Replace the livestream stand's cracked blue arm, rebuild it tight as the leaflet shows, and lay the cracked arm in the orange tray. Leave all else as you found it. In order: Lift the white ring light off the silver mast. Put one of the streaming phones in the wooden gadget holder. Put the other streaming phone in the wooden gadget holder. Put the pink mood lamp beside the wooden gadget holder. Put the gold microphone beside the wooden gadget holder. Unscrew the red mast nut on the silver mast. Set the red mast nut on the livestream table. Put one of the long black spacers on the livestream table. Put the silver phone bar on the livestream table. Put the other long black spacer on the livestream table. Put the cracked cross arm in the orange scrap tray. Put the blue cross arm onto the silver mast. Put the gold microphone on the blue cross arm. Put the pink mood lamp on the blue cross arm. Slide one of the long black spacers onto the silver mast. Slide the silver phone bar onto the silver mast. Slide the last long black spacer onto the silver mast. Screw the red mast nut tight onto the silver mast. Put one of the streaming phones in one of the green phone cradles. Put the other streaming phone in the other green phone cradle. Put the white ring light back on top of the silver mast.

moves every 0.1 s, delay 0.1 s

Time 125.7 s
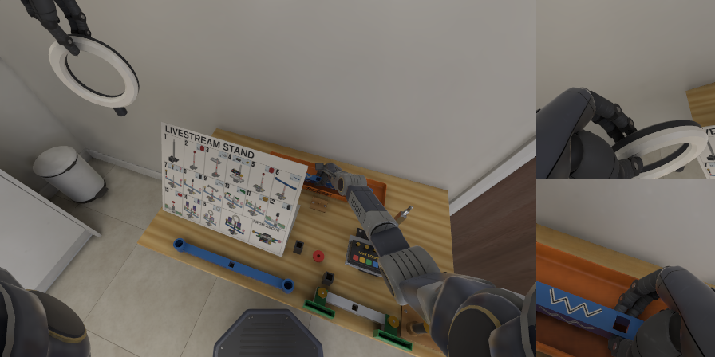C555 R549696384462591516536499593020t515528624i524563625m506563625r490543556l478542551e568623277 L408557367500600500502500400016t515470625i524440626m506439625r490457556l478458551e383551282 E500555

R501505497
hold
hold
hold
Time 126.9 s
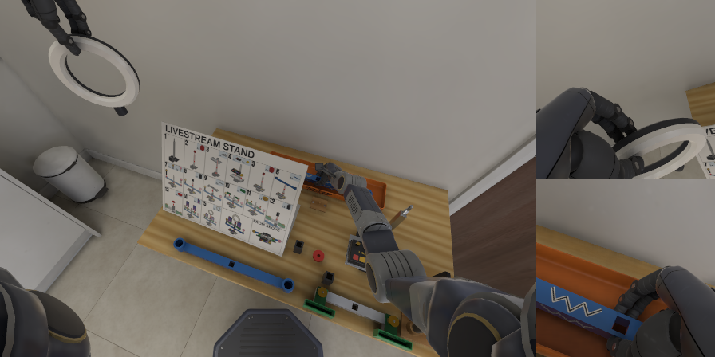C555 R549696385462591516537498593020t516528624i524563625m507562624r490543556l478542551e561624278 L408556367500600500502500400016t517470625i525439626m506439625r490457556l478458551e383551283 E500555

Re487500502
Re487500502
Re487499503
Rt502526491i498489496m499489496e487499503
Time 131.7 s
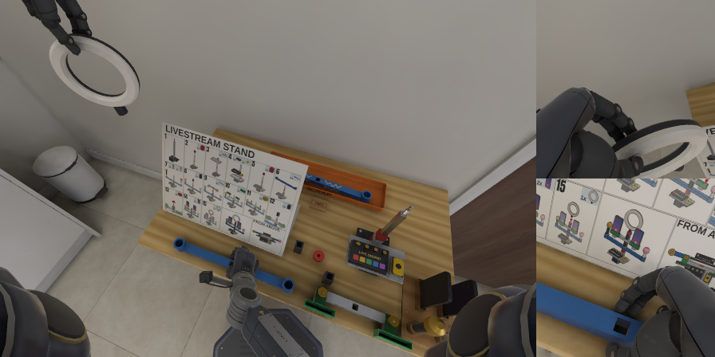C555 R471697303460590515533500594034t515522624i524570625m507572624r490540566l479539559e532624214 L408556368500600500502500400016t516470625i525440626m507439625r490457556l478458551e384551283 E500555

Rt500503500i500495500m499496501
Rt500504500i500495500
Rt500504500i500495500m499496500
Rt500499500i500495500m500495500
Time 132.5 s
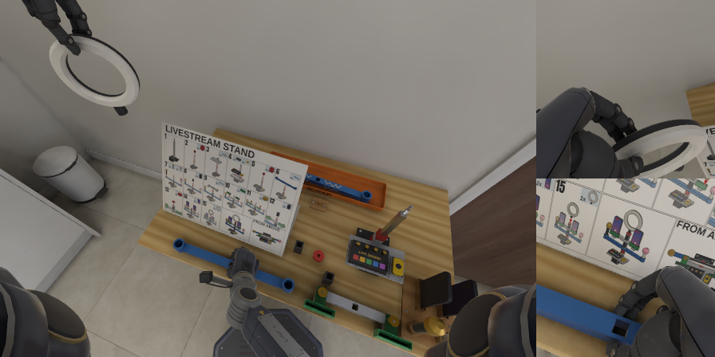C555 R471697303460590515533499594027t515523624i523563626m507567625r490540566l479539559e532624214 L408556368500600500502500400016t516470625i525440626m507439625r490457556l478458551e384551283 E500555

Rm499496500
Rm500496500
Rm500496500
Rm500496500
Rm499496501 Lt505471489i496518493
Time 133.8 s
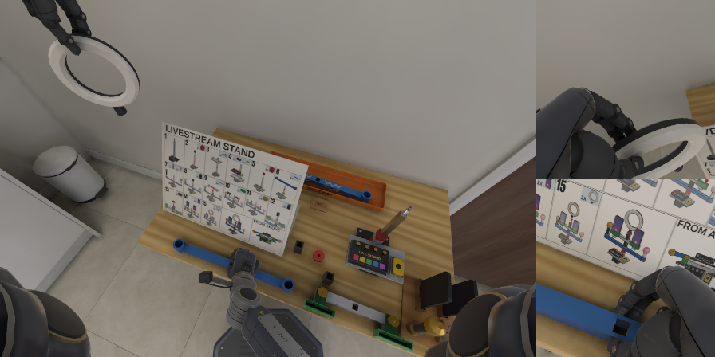C555 R471697303460590514533500594020t515527624i524562625m506562624r490540563l479539556e532624214 L408556368500600500502500400016t516470625i524439626m506439625r490457556l478458551e384551283 E500555

R501502498500500500500r500500497l500500498
hold
Rr500501497l500501498
R501501498 Lt503471489m499509496
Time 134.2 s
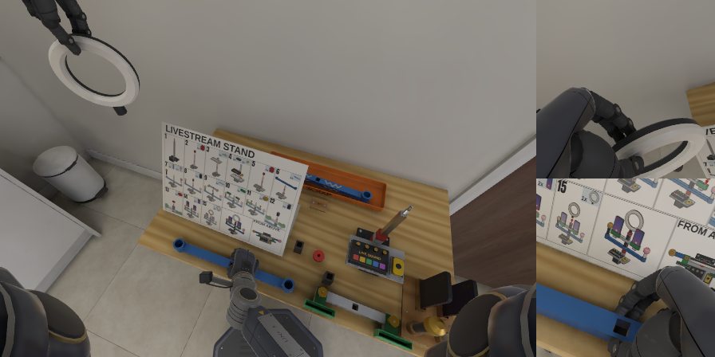C555 R471697303459590515533499594020t515527624i523562625m505562624r491540559l479539554e532624215 L408556368500600500502500400016t516470625i524439626m506439625r490457556l478458551e384551283 E500555

R501494498
R502484498r499501499l500501499
R504470502500499500500t502523493i499486496m500489496
R506460506500498500500t501522493i499487496r499501499l500501499
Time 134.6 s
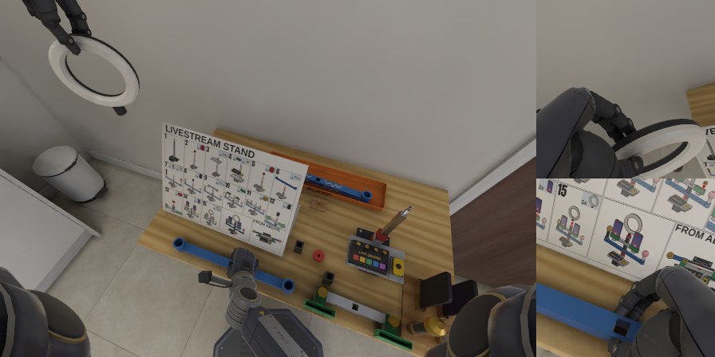C555 R471694302460590514533500594020t515527624i523562625m505562624r490541557l479540552e532623213 L408556368500600500502500400016t516470625i524439626m506439625r490457556l478458551e384551283 E500555

R511457511500497500500t502525492i498486495m500488495r500501499l500501499
R516457518500496500500t502528490i497485494m500486494r500502499
R518458522500495500500t503530490i498484494
R518458522500495500500t503530489e513511518
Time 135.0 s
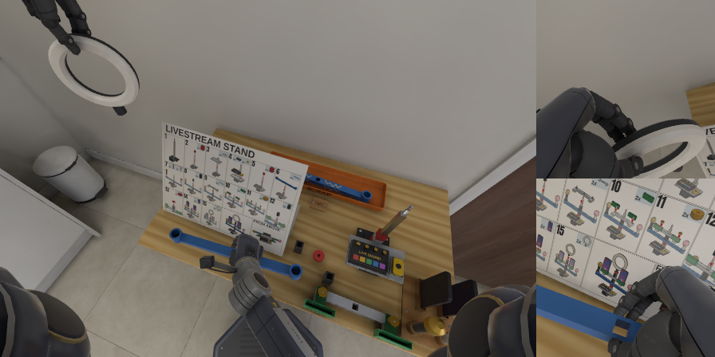C555 R475676308459590513529500596020t515526624i523561625m506562625r490542556l478542551e534622211 L408556368500600500502500400016t516470625i524439626m506439625r490457556l478458551e384551284 E500555

R518458522500495500500
R518458521500495500500
R516462519500495501500
R514467516500495501500
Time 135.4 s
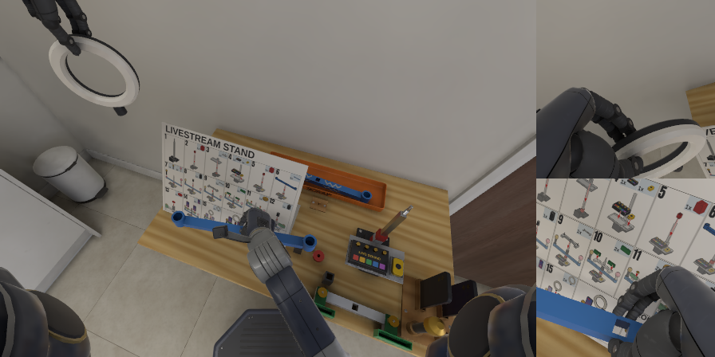C555 R483658318459591509522500598020t514526624i524561625m506562625r490543556l478542551e538627220 L408557368500600500502500400016t516470625i524439626m506439625r490457556l478458551e384551283 E500555

R511476512500497500500
R508485507
R505492502501499500500
hold
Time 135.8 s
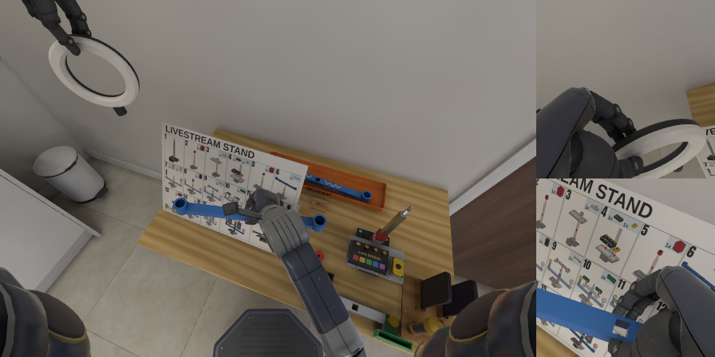C555 R487647324458590507517500599020t514526624i524561625m506562625r490543556l478542551e540630229 L408557367500600500502500400016t516470625i524439626m506439625r490457556l478458551e384551283 E500555

hold
R501500499
hold
hold
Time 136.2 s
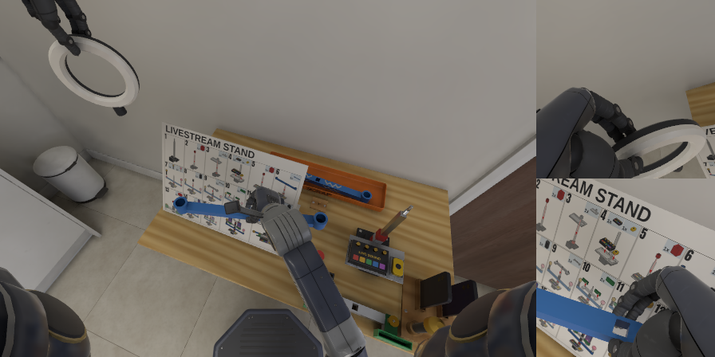C555 R487646324458590507516499599020t514526624i524561625m506562625r490543556l478542551e540630230 L408557367500600500502500400016t516470625i524439626m506439625r490457556l478458551e384551283 E500555

Rt505530489 B495497493
B486492479
B474486462
B464481448
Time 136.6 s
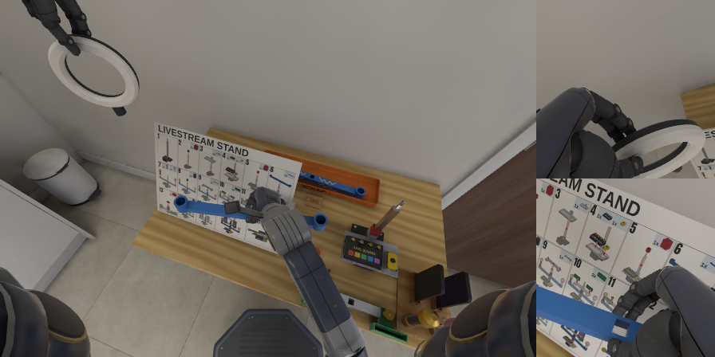C555 R488647323458591507516500599020t515526624i525561625m506562625r490543556l478542551e541630229 L409558367500600500502500400016t516470625i524439626m506439625r490457556l478458551e384551281 E500555

B458477439
B456476436
B457477437
B461480444
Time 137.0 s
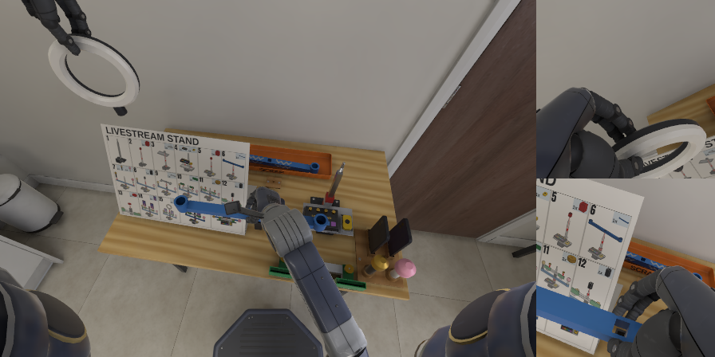C555 R487646324457590508516499599020t515526624i525561625m506562625r490543556l478542551e538630233 L408556367499600500501500400016t516470625i524439626m506439625r490457556l478458551e379551283 E500555

B470484456
B481490471
B492496487
Lt503471489
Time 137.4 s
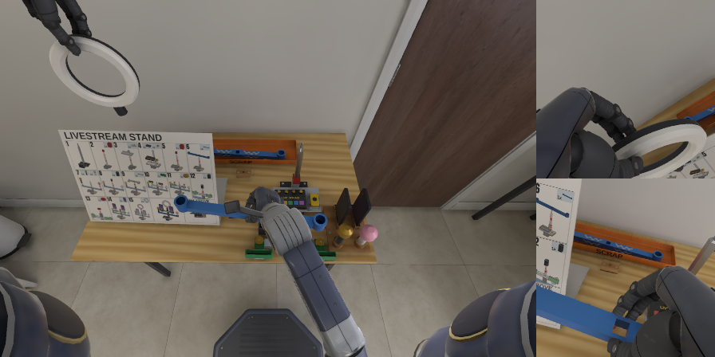C555 R487646325457590508516499599020t515526624i525561625m506561625r490543556l478542551e539630232 L408556368499600500502500400016t516470625i524439626m506439625r490457556l478458551e382551285 E500555

hold
hold
Ri496484493
hold
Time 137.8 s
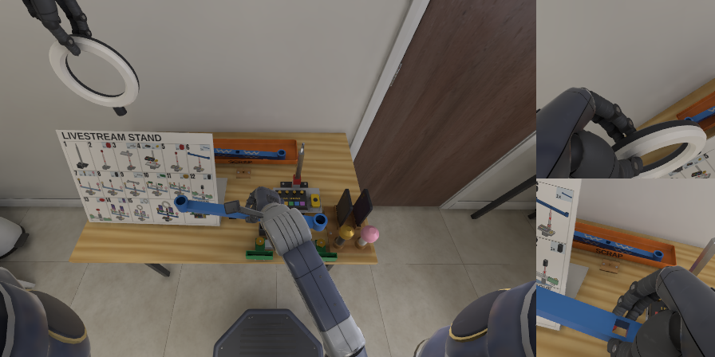C555 R488647324458590507516500599020t515526624i524561625m506561625r490543556l478542551e541630229 L408557368500600500502500400016t515470625i524439626m506439625r490457556l478458551e384551282 E500555

hold
hold
hold
hold
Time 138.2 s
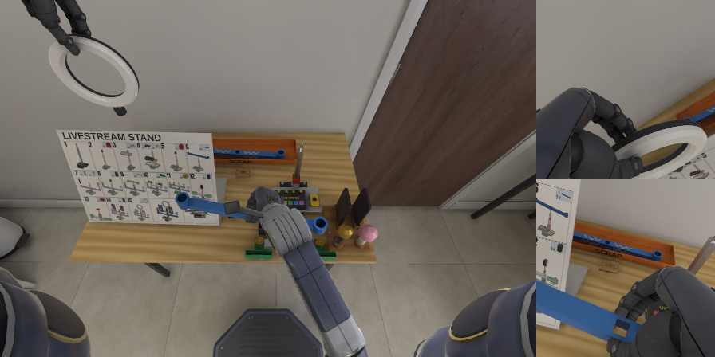C555 R487646324458590508516499599020t516526624i522561625m506561625r490543556l478542551e540630230 L408556368500600500502500400016t515470625i524439626m506439625r490457556l478458551e383551283 E500555

R512495499
R525490500
R538484504500499500500
R545480509500498500500
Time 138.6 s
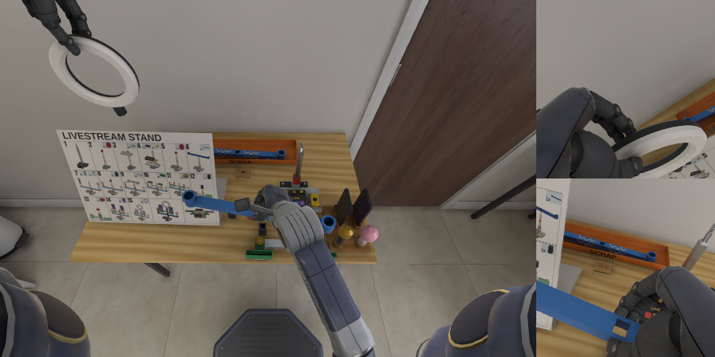C555 R494644325458590507516499599020t516526624i522561625m506561625r490543556l478542551e543631230 L408557367500600500502500400016t515470625i524439626m506439625r490457556l478458551e384551283 E500555

R539481514500497500500
R530485518500497500500
R525487520500498500500e557498546
R523484529500497500500e556489554
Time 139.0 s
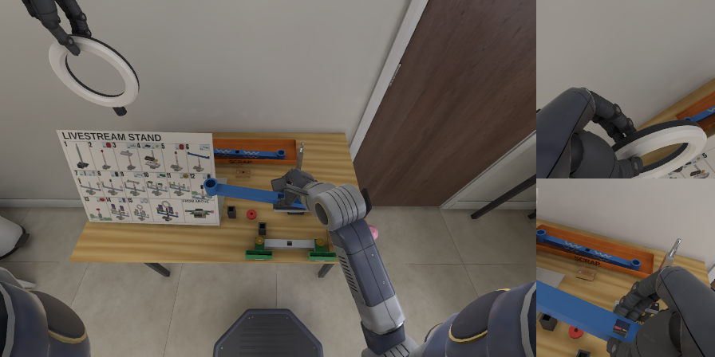C555 R509636332458590506512499599020t516526624i522561625m506561625r490543556l478542551e556633241 L408557368500600500502500400016t515470625i524439626m506439625r490457556l478458551e384551283 E500555

R521480540500496500500t502530489i499484494
R519477547500495500500
R517477548501495500500
R516477549501495500500
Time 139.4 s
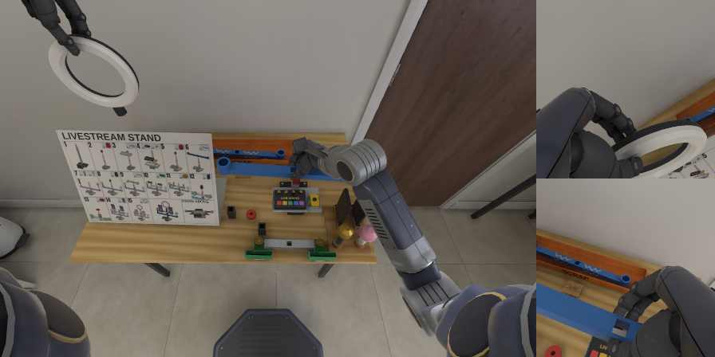C555 R517628350458591503505500600020t515526624i524561625m506561625r490543556l478542551e577625266 L408557367500600500502500400016t515470625i524439626m506439625r490457556l478458551e383551283 E500555

R516479548501496500500
R515486543501496500500e511474533
R513496536501496500500e506480524
R509505522e501491511
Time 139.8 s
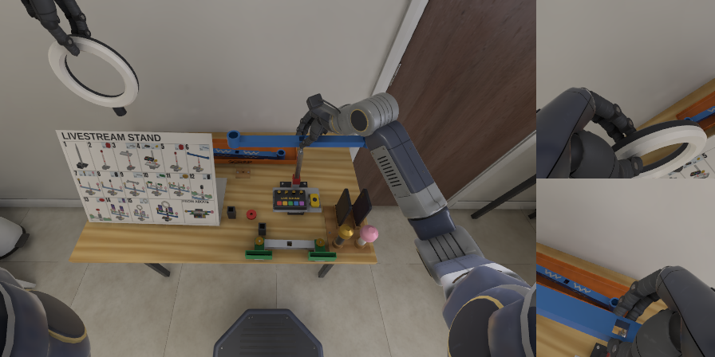C555 R523621370458591500498499600020t515526624i524561625m506561625r490543556l478542551e584613284 L408557367500600500502500400016t515470625i524439626m506439625r490457556l478458551e383551282 E500555

R504511508e498501500 L501498498
R501510500e498504497
hold
hold
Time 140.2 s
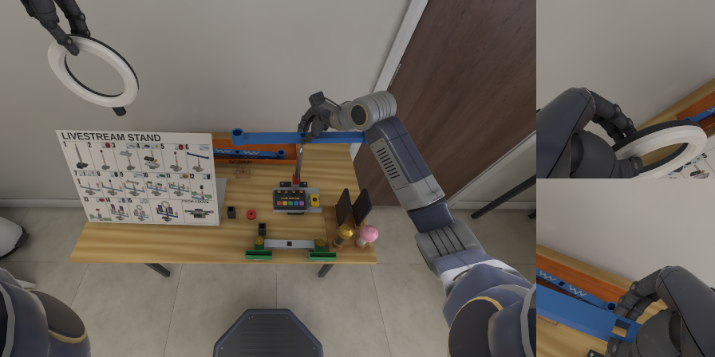C555 R524624374458591500497499600020t515526624i524561625m506561625r490543556l478542551e584611286 L408556367500600500502500400016t515470625i524439626m506439625r490457556l478458551e383551282 E500555

hold
hold
hold
R502499498
R502499497
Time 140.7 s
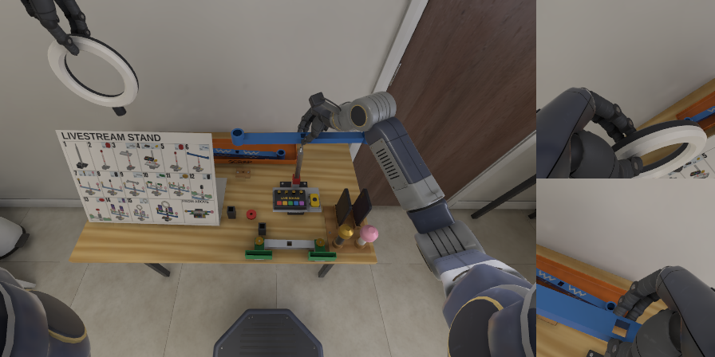C555 R525624374458591500497499600020t515526624i524561625m506561625r490543556l478542551e584611286 L408556367500600500502500400016t515470625i524439626m506439625r490457556l478458551e383551282 E500555

hold
hold
R501500499
hold
R501500499
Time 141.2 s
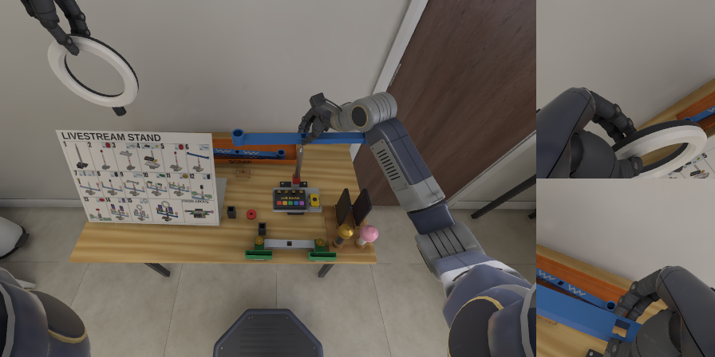C555 R525624374458591500497499600020t515526624i524561625m506561625r490543556l478542551e584611285 L408556367500600500502500400016t515470625i524439626m506439625r490457556l478458551e383551283 E500555

R500502499500502499500
R499504500499504499500
R499505499
R501507499
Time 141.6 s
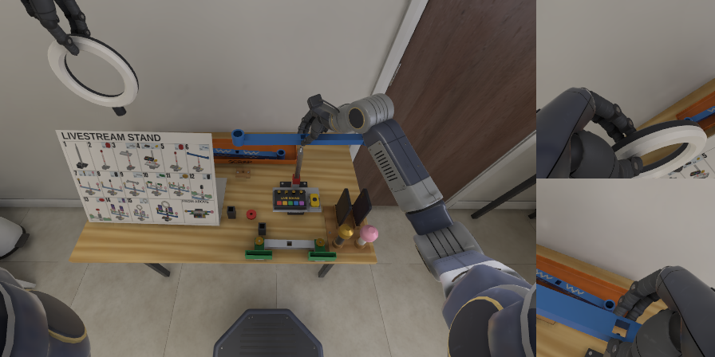C555 R525626374459591501500499600020t515526624i524561625m506561625r490543556l478542551e583612286 L408556367500600500502500400016t515470625i524439626m506439625r490457556l478458551e383551283 E500555

R501511499
R501516499
R501519498
R501519498
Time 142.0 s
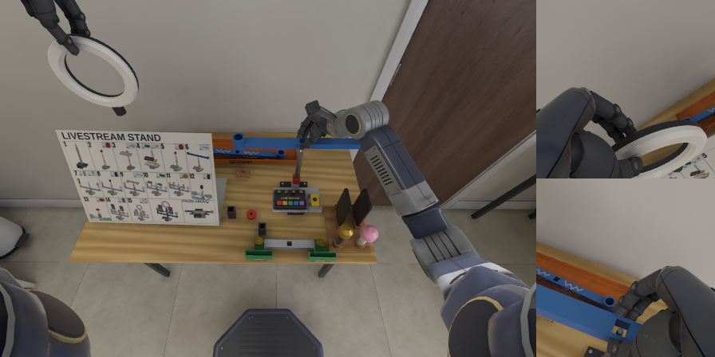C555 R525631374459591501501500600020t515526624i524561625m506561625r490543556l478542551e582614284 L408556367500600500502500400016t515470625i524439626m506439625r490457556l478458551e383551282 E500555

R500516499
R501515499
R501521499e499504495
R501531500e497505493
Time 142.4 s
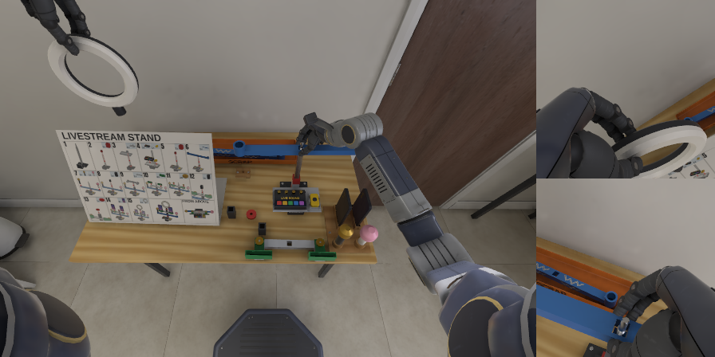C555 R525638374459591501501500600020t515526624i524561625m506561625r490543556l478542551e581616281 L408556367500600500502500400016t515470625i524439626m506439625r490457556l478458551e383551283 E500555

R501532500
R501533499501500500500
R501534499t504531489
R500534500
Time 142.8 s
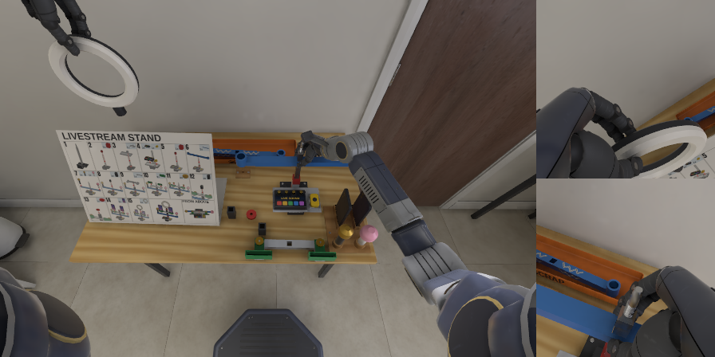C555 R525653374459591501501500600020t515526624i524560625m506561625r490543556l478542551e579620277 L408557367500600500502500400016t515470625i524439626m506439625r490457556l478458551e383551283 E500555

R500533500
R501529499
R501522499
R501513500
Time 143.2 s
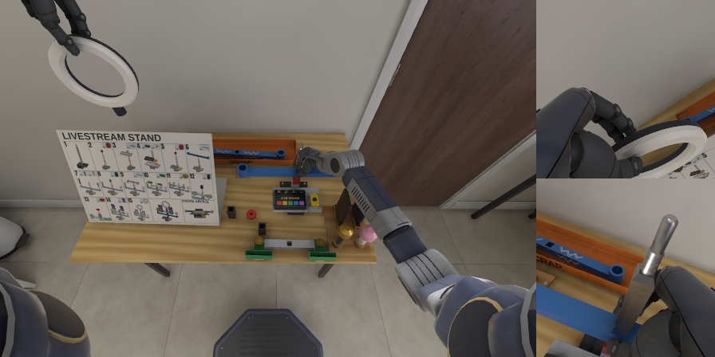C555 R525668375459591501501500600020t515525624i524560625m506561625r490543556l478542551e576622275 L408557367500600500502500400016t515470625i524439626m506439625r490457556l478458551e383551283 E500555

hold
hold
hold
hold
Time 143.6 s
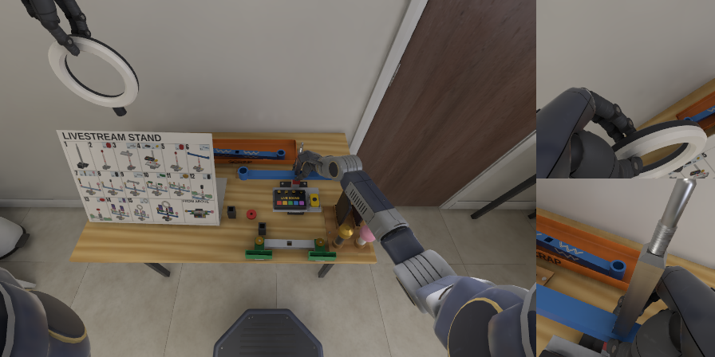C555 R525671375459591501501499600020t516525624i524560625m506560625r490543556l478542551e575622275 L408557367500600500502500400016t515470625i524439626m506439625r490457556l478458551e383551283 E500555

Rt501520494i498491497m500493497
R500501499t500503500i500499500m500499500
R500500499t500499500i500501500m500501500
R500498499t500498500i500503500m500503500
R500490499t500498500i500504500m500504500e505497503
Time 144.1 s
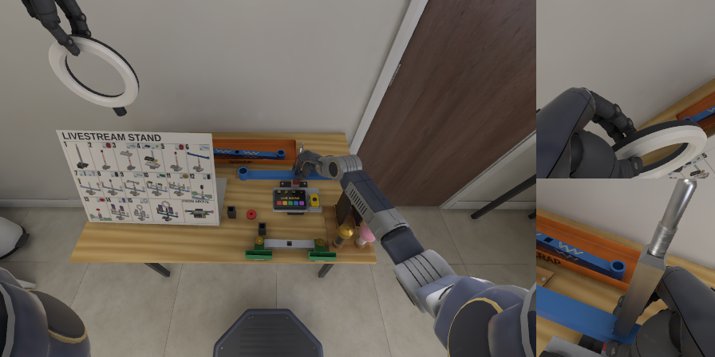C555 R525671375459591501501499600024t515523625i524561625m506561625r490543556l478542551e575622275 L408557367500600500502500400016t515470625i524439626m506439625r490457556l478458551e383551283 E500555

R502480499500499500500t500496499i500508500m500508500r500499501l500499501
R512472499501497499500t500488499i500515500m500515500r500499502
R521470499501493498500t500485499i500519500m500519500r500498506l501498505 Lt505470489m500509497
R530476491502487496500t500490500i500515500m500515500r500499504l501499503
